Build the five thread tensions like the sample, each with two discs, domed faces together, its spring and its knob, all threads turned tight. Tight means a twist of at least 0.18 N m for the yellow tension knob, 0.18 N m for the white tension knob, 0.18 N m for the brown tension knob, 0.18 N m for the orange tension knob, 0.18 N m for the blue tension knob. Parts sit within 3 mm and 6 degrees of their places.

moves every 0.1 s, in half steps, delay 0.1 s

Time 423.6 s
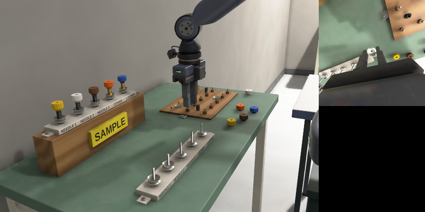C521 R520586468501600500562499578027e583473453

R478502396
R479502397
R479502397
R479502400
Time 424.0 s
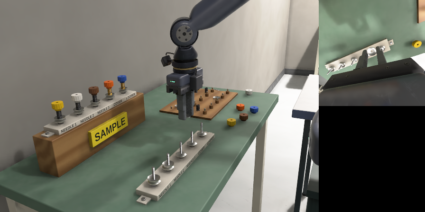C521 R515587445501600500562499578027e580474443

R482506408
R484510421
R490514444
R495514468
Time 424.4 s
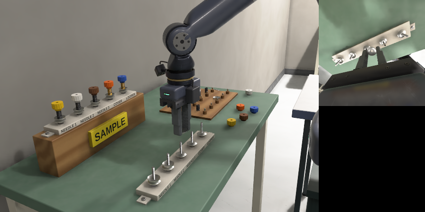C521 R511589425501600500562499578027e576477434

R498508487
hold
hold
hold
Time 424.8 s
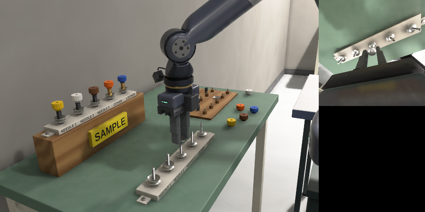C521 R510591421500600500562500578027e574479432

hold
hold
R503498503
hold
R503498503
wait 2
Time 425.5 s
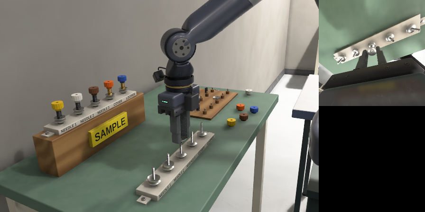C521 R510591421500600500562500578027e575478432

R501502501
R501506501
R501508501
R501510501
hold
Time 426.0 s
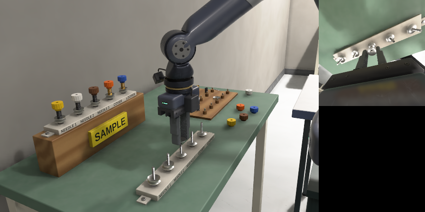C521 R510592421500600500562500578027e574479432

hold
hold
R503522500
R503544500
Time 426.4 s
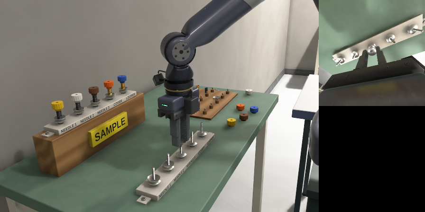C521 R510593421500600500562500578027e573479432

R501538501
R501518501
hold
R503500500500500500510
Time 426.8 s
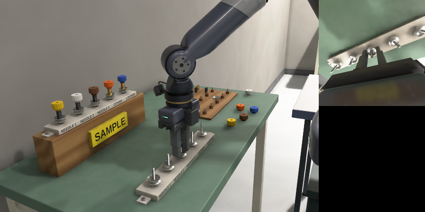C521 R510600421500600500562500578027e570483431

R501498501500500500508
R501498501
hold
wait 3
R503482500
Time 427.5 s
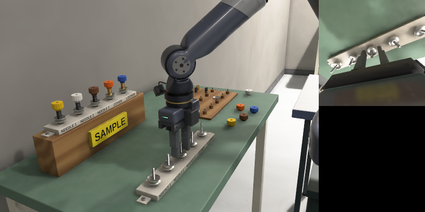C521 R510600421501600500562500578035e570483431

R503462503
R507438513500496500500
R513428529500492500500
R524438559499490501500
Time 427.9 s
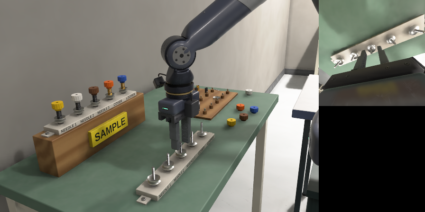C521 R510593422501600500561500579035e574479432

R533462587500490500500
R538486600500490500500
R541500602500490500500
R541508602500490500500
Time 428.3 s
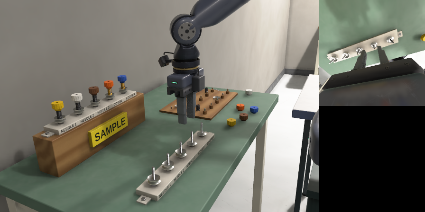C521 R516584439500600500555500584035e582472440

R541510605501490499500
R541510605503490500500
R542510604503492500500
R541510602500492500500
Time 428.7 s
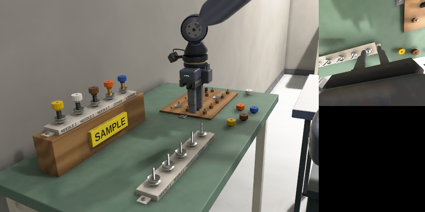C521 R524586461500600500549500587035e586470450

R541510602500490500500
R542512604501490499500
R541510602501490499500
R539510604501490501500
